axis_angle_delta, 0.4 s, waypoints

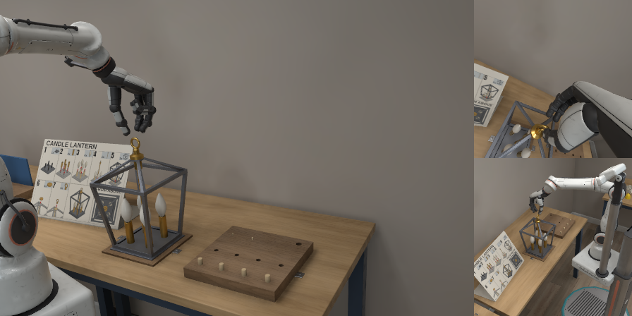R 530 174 361, 0 0 -100, 100 0 0, 26, tips 21 42 177, 34 90 178, 9 90 178, -14 57 93, -30 55 84. Base. Camera -231 -965 680, 69 65 -31, 67 -74 -6

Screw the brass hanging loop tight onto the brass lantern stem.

position: -2.1 -0.7 5.2; rotation: -0.17 0.67 0.72 0.3; gripper: 2.7; thumb: 0.0 0.0 0.0; index: 0.0 0.0 0.0; middle: 0.1 0.1 0.0; ring: 0.0 0.0 0.0; little: 0.0 0.0 0.0
base: 0.0 0.0 0.0
